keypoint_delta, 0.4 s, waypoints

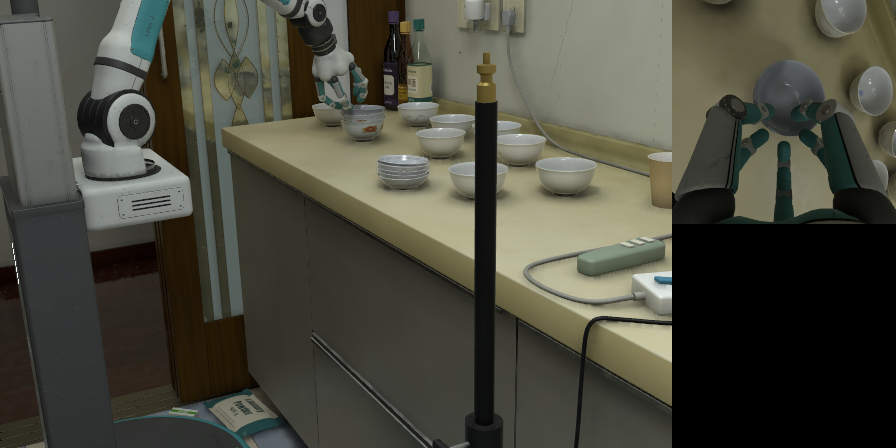R 18 319 2071, 35 86 37, 51 16 -85, 42, tips 0 -32 146, 26 -8 146, 16 23 146, -16 22 146, -26 -9 146. Base. Camera 695, -1 30 96, 100 5 0

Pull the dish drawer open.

R496485496505490512510494505t500500500i503499502m501502500r498503501l497499501
